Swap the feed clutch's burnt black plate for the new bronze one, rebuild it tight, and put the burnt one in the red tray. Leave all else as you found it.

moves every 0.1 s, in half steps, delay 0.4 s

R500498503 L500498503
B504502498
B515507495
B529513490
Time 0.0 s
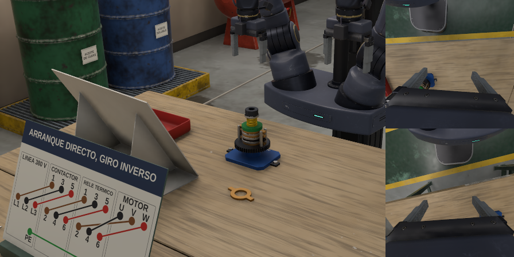C524 R540641699500600500567500426110e551565775 L599626619500600500567500426110e657567671

R498502493 B540519486
B547522483
B548522483
B547522483
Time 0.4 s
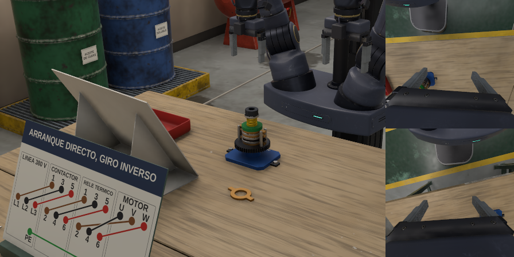C524 R537640695500600500566500425110e549565770 L594625614500600500566500425110e653567664

B538518486
R503498505 B526512490
B513506495
hold
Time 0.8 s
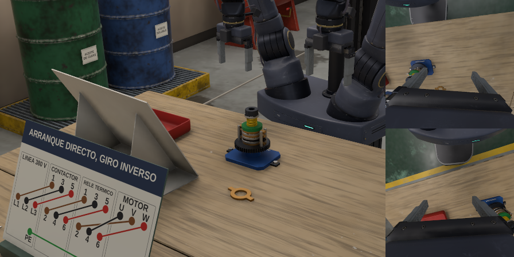C524 R525641677500600500562500422110e541565752 L578626593500600500562500422110e640567642

hold
hold
hold
hold
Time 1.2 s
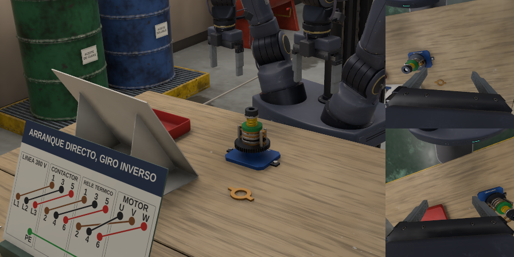C524 R521641672500600500561500420110e538565747 L572625587500600500561500420110e635567635

hold
hold
R490500500500478500462 L489504511500522500460
R478500495500452500500 L474508520500548500460
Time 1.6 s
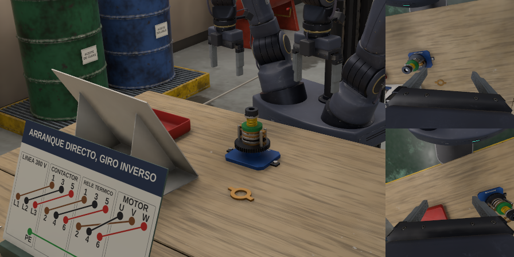C524 R521641672500600500561500420110e538565747 L572626587500600500561500420110e635567634

R472500496500428500500 L467510525500574500460
R472502496500408500500 L466512527499594502500
R472502496499400502500 L469512526499600502460
R472500496499396502500 L467512525500604500463
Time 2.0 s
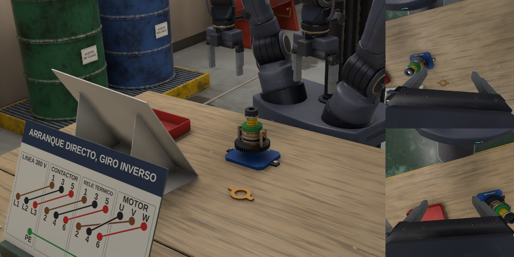C524 R518641671500600500579500438103e537565746 L568627590500600500539500408110e634567634

R475500496500398500500 L467512525500604500500
R474500495500396500500 L466512527500606500500
R472500496500396500500 L466512527500606500500
R472500496500398500500 L466510527499604502500
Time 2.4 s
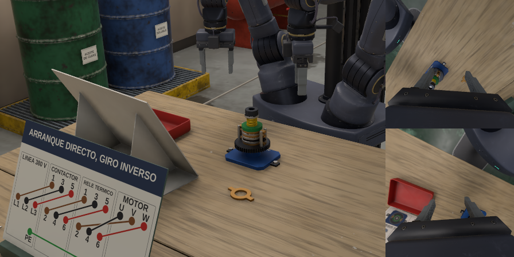C524 R512641671500600500600500499072e534567744 L562629595500600500473500404070e631567632

R474502495500396500500 L466512527499604502500
R474502495499398502500 L468512528500606500500
R475504496499420502500 L469512526500604500500
R474508497500442500500 L467510525500604500500
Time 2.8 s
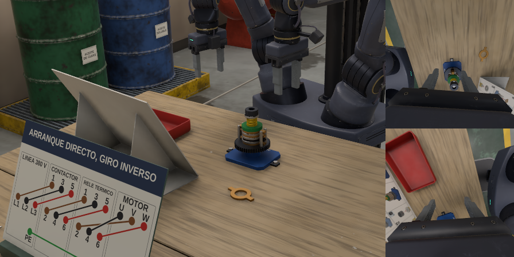C524 R506641669501600500572499570072e529569743 L554632600500600500412500452054e627568629

R477518497500468500500 L466512527500606500500
R480528497 L466512527500604500500
R490530500 L467512525500602500500
R499526502 L467512525502600501500
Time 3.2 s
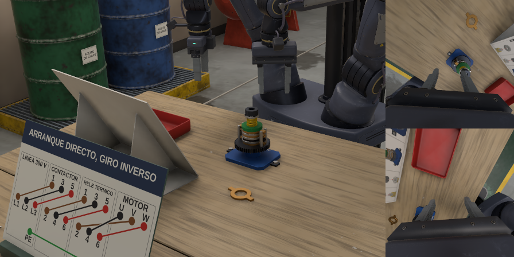C524 R500643668500600500518500598072e524571741 L547635606501600500405501530054e622570626

R500514500 L469516526502584501500
L473520522499558502500
L482528516499532502500
L493532509
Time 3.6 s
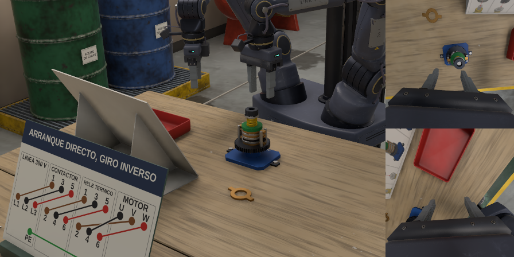C524 R497649667500600500513500599072e522572739 L539638611501600500454500589054e616572622

L499524504
L500510500500500500500
L502504501
hold
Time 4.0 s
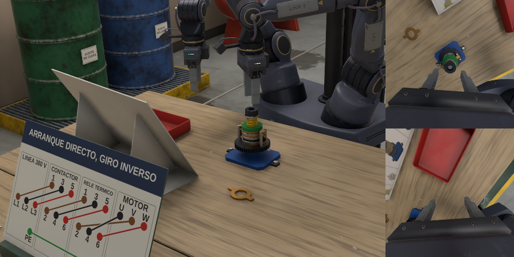C524 R497650667500600500514500599072e522572739 L534645614500600500480500598054e612574619

L502500501
hold
hold
hold
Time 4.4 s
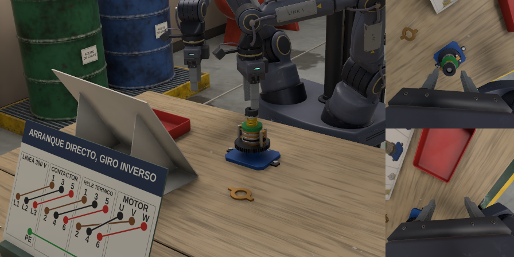C524 R497650667500600500514500599072e522572739 L534646614500600500480500598054e611575619

hold
R503498502 L503498502
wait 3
L503512500500500500490
L504526501
L504530501
L503526502
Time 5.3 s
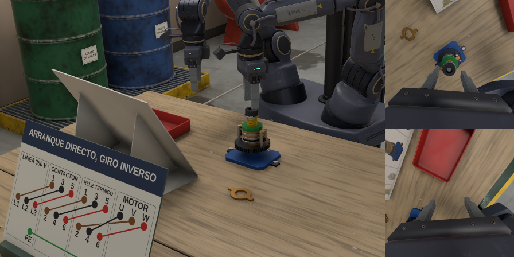C524 R497649667500600500514500599072e522572739 L534646614500600500480500598054e612574619

L502514501502498501482
L502504501502490501500
L502500501500450500500
L502498501500408500500
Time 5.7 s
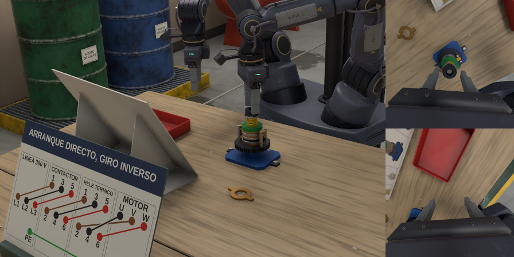C524 R497649667500600500514500599072e522572739 L535652614500600500480500598044e611575618

L502498501500388500500
L502498501500386500490
L502498501500382500500
L503498500500386500500
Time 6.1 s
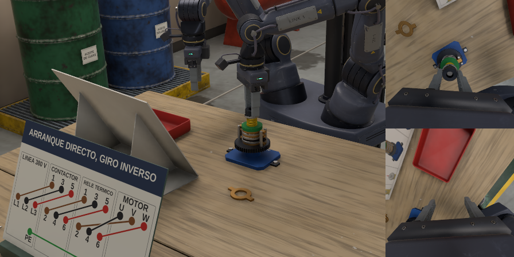C524 R497649667500600500514500599072e522572739 L535653614500600500455500589035e611574620

L503498500501382498500
L503498500501384498500
L504498498500384500500
L506498499500384500500
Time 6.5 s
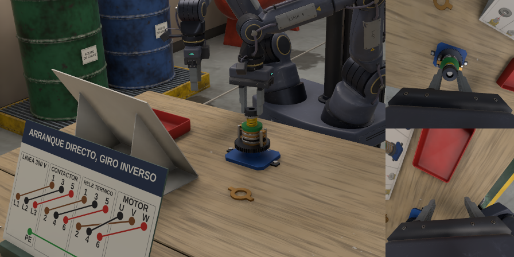C524 R497649667500600500514500599072e522572739 L534653615500600500401500513035e610572623

L506498499500382500500
L507498501501384498500
L507498501501386498500
L507498501501386498500
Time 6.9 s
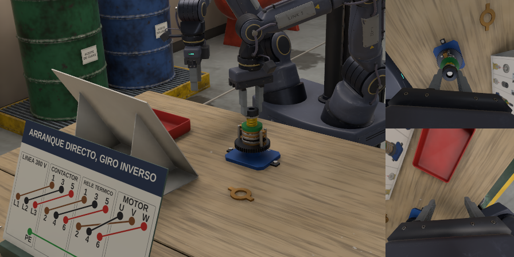C524 R497650667500600500514500599072e522572739 L534653615500600500419500441035e609571627

L509498502501386498500
L508498503501386498500
L508498503502384497500
L508498503502384497500
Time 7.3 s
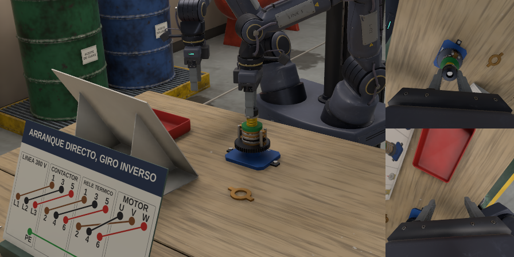C524 R497649667500600500514500599072e522572739 L534652614499600500506500400034e608569631

L506498505503386500500
L506498505503384500500
L506498505503382500500
L505498507503384500500
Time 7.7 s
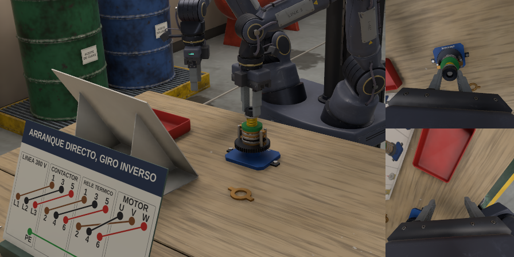C524 R497649667500600500514500599072e522572739 L534652614500600499573500431034e606568634

L503498505503386500500
L503498505503384500500
L503498505500384500500
L503498505500386500500
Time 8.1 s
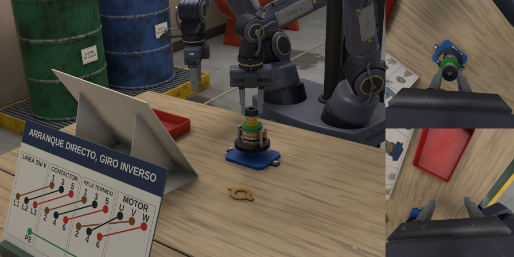C524 R497649667500600500514500599072e522572739 L534652614500600500599500512034e605567638

L502498504501384498500
L502498504501388498500
L502498504500412500500
L500498503500434500500
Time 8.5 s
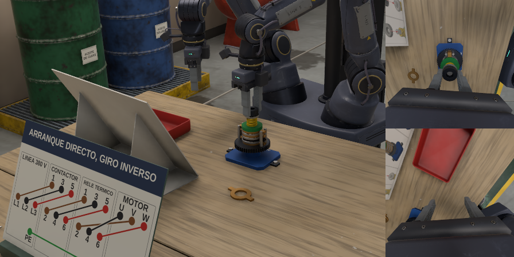C524 R497649667500600500514500599072e522572739 L535652614500600500545500590034e603566643

L500500503500446500500e479502529
L502500501501450498510e463504557
L502500501500462500508e459506562
Le475506539
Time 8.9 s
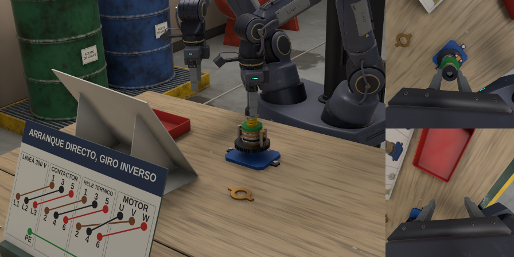C524 R497649667500600500514500599072e522572739 L535652614500600500478500597034e600566648

L502500501500528500500e490504513
L502500501500578500500
L503498500500608500500
L503498500500616500500
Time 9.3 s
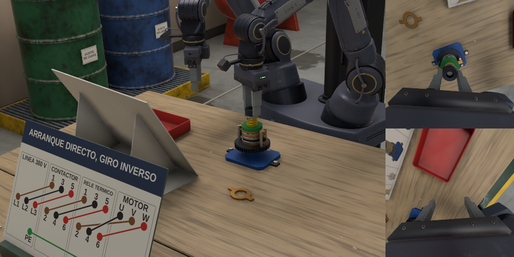C524 R497649667500600500514500599072e522572739 L535652614500600500453500588034e594567658

L502498501499618502500
L502498501499616502500
L502498501500614500500
L503498500500616500500
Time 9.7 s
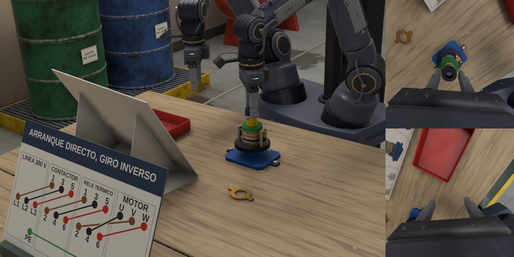C524 R497649667500600500514500599072e522572739 L535652614500600500511500599042e597566653

L503498500500616500500
L502498501500614500500
L502500501500614500500
L502500501500614500500
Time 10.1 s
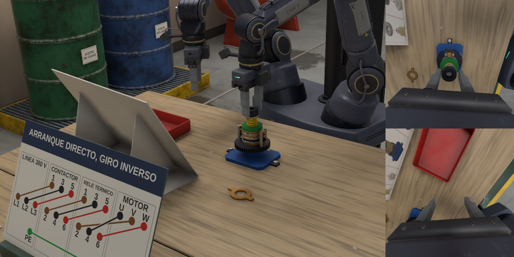C524 R497649667500600500514500599072e522572739 L535652614500600500589500545042e601566646

L502498501500618500500
L502498501500616500500
L502500501500614500500
L502500501500616500500
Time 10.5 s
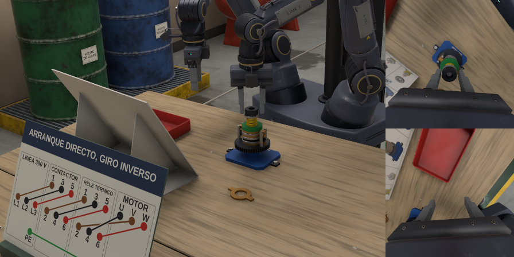C524 R497649667500600500514500599072e522572739 L535652614500600500596500471042e604567640

L502498501500614500500
L502498501500612500500
L502498501500616500500
L502498501500616500500
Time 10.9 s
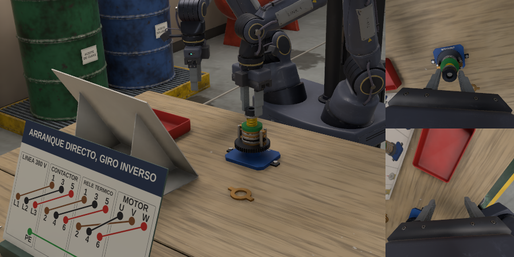C524 R497649667500600500514500599072e522572739 L535652614500600500528500404042e606568636

L503498500499614502500
L502500501499616502500
L503500502500614500500
L503500502500616500500
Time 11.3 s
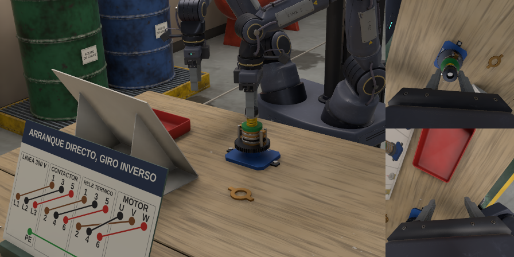C524 R497649667500600500514500599072e522572739 L534652614500600500454500411042e607569631

L502498501500618500500
L502498501500614500500
L502498501500616500500
L503500500500616500500
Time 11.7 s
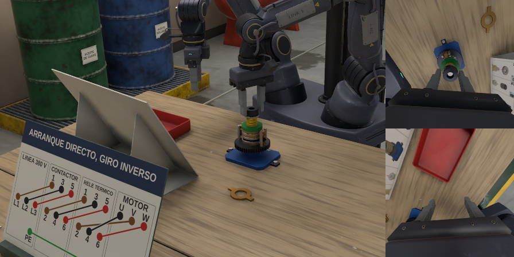C524 R497649667500600500514500599072e522572739 L535652614500600500402500478042e609570628

L502500501500596500500
L502498501499572502500
L502498501500556503500
L502498501500550500500
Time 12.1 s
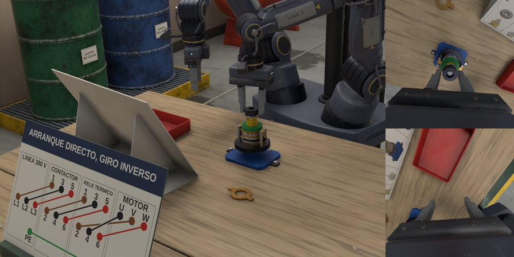C524 R497649667500600500514500599072e522572739 L535652614500600500421500562042e610572624

L502500501500546500500e499510482
L502500501500526500500
hold
L502498501
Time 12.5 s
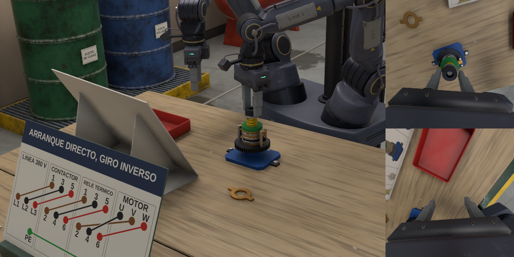C524 R497649667500600500514500599072e522572739 L535652614500600500469500595042e610573622

L502498501500500500500
hold
L502498501500500500485
L500498500500498500500
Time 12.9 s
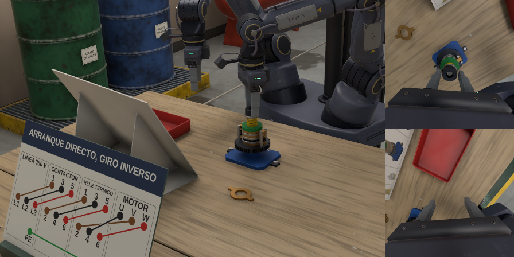C524 R497649667500600500514500599072e522572739 L535652614500600500480500598042e611574620

L499500502500486500500
L500500503500446500500
L502498501500406500500
L502498501500388500500
L502498501500384500500
L502498501500386500490
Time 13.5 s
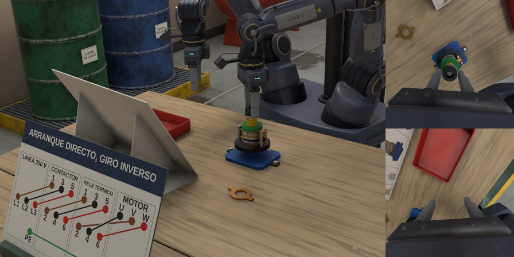C524 R497649667500600500514500599072e522572739 L534652614500600500462500593035e610574621

L502498501500386500500
L502498501500382500500
L502498501500386500500
L504498501500386500500
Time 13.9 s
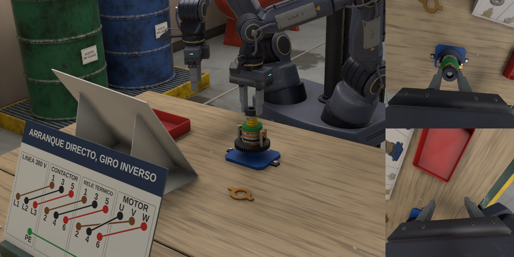C524 R497649667500600500514500599072e522572739 L534652614500600500406500533035e609572624

L504498501500386500500
L504498501500386500500
L504498501500384500500
L504498501501386498500
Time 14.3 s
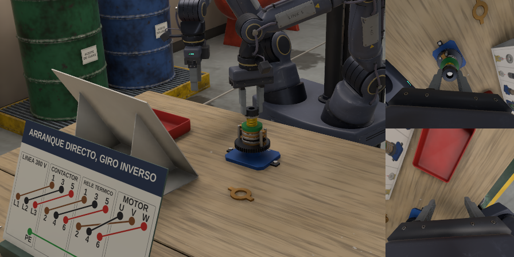C524 R497649667500600500514500599072e522572739 L534652614500600500410500457035e608570628

L503498502501386498500
L503498502501384498500
L503498502501384498500
L505498504501384498500
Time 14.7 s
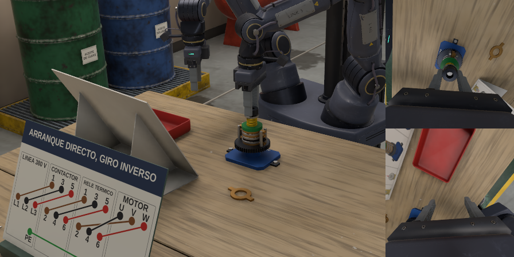C524 R497649667500600500514500599072e522572739 L534652614500600500485500401035e607569631

L505498504502384501500
L505498504502386501500
L505498504502384501500
L505498504503386500500
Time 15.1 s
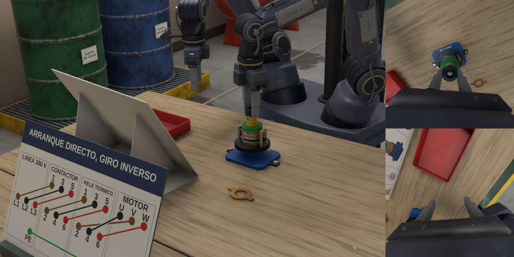C524 R497649667500600500514500599072e522572739 L534652614500600500559500419035e606568635

L502498504502386501500
L502498504500386500500
L502498504500384500500
L502498504500384500500
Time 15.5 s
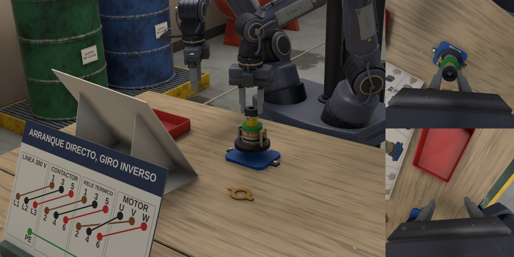C524 R497649667500600500514500599072e522572739 L534652614500600500600500493035e604567639

L502498504500384500500
L502498504500384500500
L502498504500384500500
L502500504500384500500e471502546
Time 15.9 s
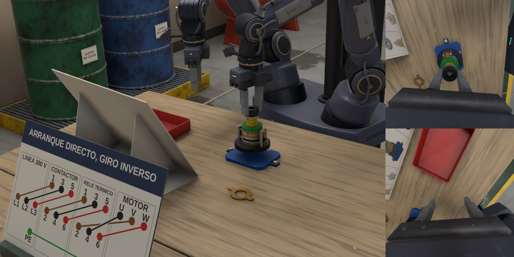C524 R497649667500600500514500599072e522572739 L534652614500600500570500572035e602566644

L503500502500396500510e457508568
L502500501500438500508e463508557
L502498501500492500500e479506527
L502500501500552500500e498500499
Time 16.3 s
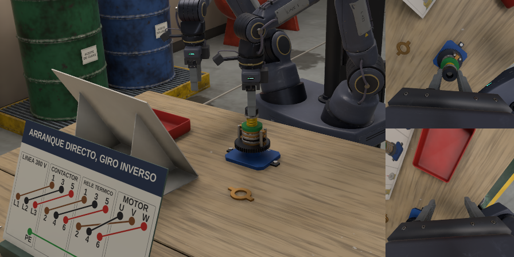C524 R497649667500600500514500599072e522572739 L534652614500600500490500599035e598566652

L502500501500596500500
L503498500500614500500
L503498500500618500500
L502498501500616500500
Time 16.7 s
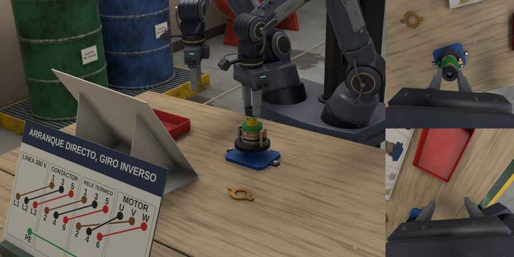C524 R497649667500600500514500599072e522572739 L534652614500600500469500595045e594567659

L502498501500616500500
L502498501500616500500
L502498501500614500500
L502498501500618500500
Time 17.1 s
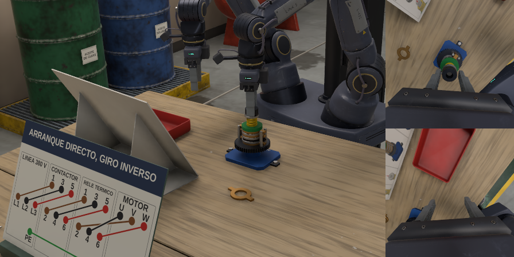C524 R497649667500600500514500599072e522572739 L534652614500600500552500585043e598566651

L502500501502614501500
L503500502500612500500
L503498500500614500500
L502498501500616500500
